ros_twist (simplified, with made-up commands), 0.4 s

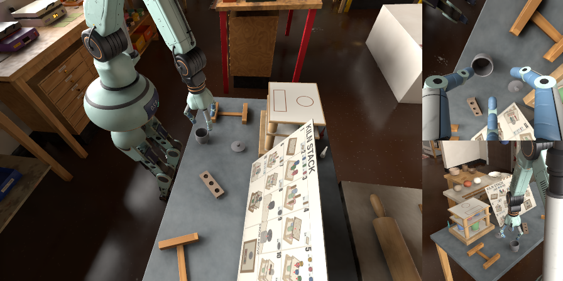R 378 -142 114, 7 0 -100, 100 4 7, 73, tips 0 -45 146, 38 22 147, -38 22 147. Base. Camera 559 -726 705, -18 62 -76, 98 18 -9

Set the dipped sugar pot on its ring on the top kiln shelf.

twist: {linear: {x: -0.048, y: -0.014, z: -0.054}, angular: {x: 0.00, y: 0.15, z: -0.03}}
gripper: {position: 0.074}
thumb: {thumb_x: 0.000, thumb_y: 0.000, thumb_z: 0.000}
index: {index_x: 0.000, index_y: 0.000, index_z: 0.000}
middle: {middle_x: 0.000, middle_y: 0.000, middle_z: 0.000}
cmd_vel: {linear: {x: 0.000, y: 0.000}, angular: {z: 0.000}}
